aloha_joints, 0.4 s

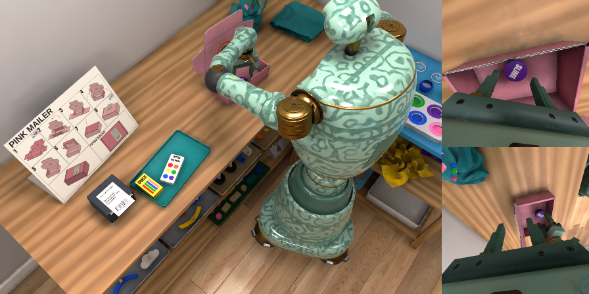R joints 93 30 -69 64 131 -115 -18, 616 -186 247, 1 31 -95, -100 1 -1, 45. L joints 87 8 -96 77 109 -96 74, 502 -1 69, 0 0 -100, 43 90 1, 66. Torso joints 299. Base. Camera -287 890 1341, 39 -38 -84, -69 -72 0
[1.524, 0.137, -1.682, 1.348, 1.905, -1.673, 1.298, 0.60, 1.631, 0.520, -1.210, 1.113, 2.278, -2.002, -0.308, 0.41, 0.299, 0.000, 0.000, 0.000]

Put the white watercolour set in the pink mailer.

[1.608, 0.332, -1.663, 1.591, 1.993, -1.742, 1.297, 0.60, 1.631, 0.521, -1.210, 1.114, 2.278, -2.002, -0.307, 0.41, 0.299, 0.000, 0.000, 0.000]
